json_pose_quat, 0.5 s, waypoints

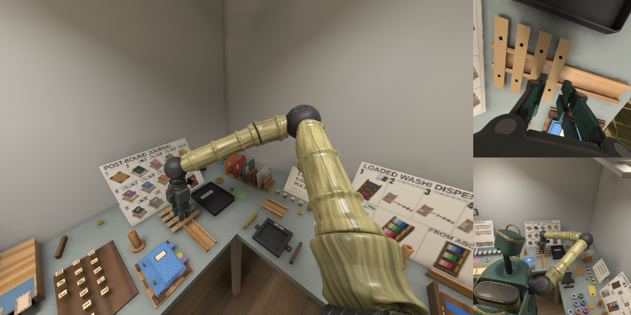R 666 -66 74, -2 9 -100, -94 -34 -1, 29. Base. Head -29 30. Camera 130 -45 634, 76 -42 -50, -49 -87 0
{"arm": {"position": [0.666, -0.066, 0.074], "rotation": [0.030, -0.818, 0.573, 0.034], "gripper": 0.029}, "base": [0.000, 0.000, 0.000], "head": [-0.507, 0.522]}

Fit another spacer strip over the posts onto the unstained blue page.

{"arm": {"position": [0.665, -0.065, 0.032]}}
